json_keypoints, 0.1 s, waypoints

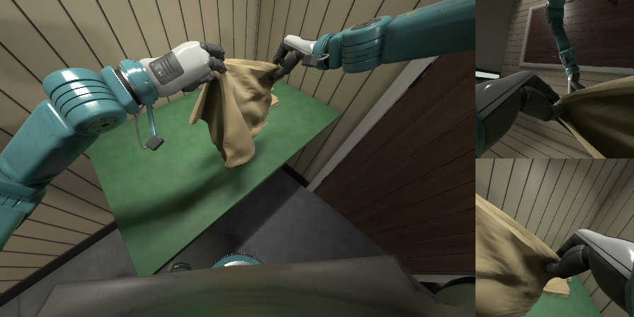R 604 -138 320, 32 43 -85, 89 17 42, 0, tips 16 37 125, 16 52 126, 6 45 62. L 479 14 393, 79 -46 -40, 12 76 -64, 1, tips 18 -36 124, 21 -54 126, 4 -50 126. Base. Head -4 54. Camera 141 -5 551, 58 -4 -81, -7 -100 0
{"right": {"points": [566.0, -189.4, 421.2, 595.0, -139.8, 315.4, 612.8, -136.3, 323.8], "thumb": [15.6, 37.0, 124.9], "index": [16.4, 52.3, 125.8], "middle": [6.4, 44.9, 62.5]}, "left": {"points": [384.4, 69.0, 441.1, 480.5, 21.8, 386.0, 478.1, 5.9, 399.5], "thumb": [18.4, -36.3, 124.3], "index": [20.5, -54.3, 126.0], "middle": [3.8, -50.4, 125.7]}, "base": [0.0, 0.0, 0.000], "head": [-0.067, 0.950]}

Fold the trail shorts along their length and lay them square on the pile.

{"right": {"points": [574.8, -189.3, 443.9, 604.7, -151.2, 333.7, 622.6, -146.9, 341.9], "thumb": [19.7, 70.8, 108.3], "index": [24.0, 18.9, 107.1], "middle": [6.4, 44.9, 62.8]}, "left": {"points": [380.6, 47.8, 427.1, 483.1, 20.3, 370.1, 483.9, 4.8, 382.7], "thumb": [19.5, -68.4, 108.9], "index": [18.8, -31.7, 114.9], "middle": [5.1, -38.9, 118.9]}, "base": [-0.1, 0.5, -0.001]}
